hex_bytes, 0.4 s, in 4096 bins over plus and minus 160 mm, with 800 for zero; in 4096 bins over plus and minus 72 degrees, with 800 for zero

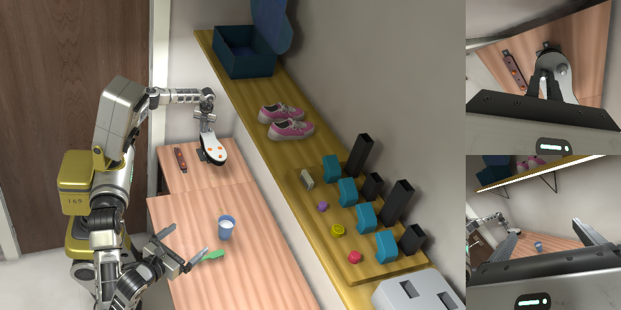R 12 1014 760, 62 7 78, 79 -2 -62, 110. L 43 1396 1735, -1 100 0, 98 1 -19, 14. Base. Camera 2315, 9 66 74, 99 -14 0

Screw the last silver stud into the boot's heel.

8008008008008008000008008008007FD806D26FF9800800800
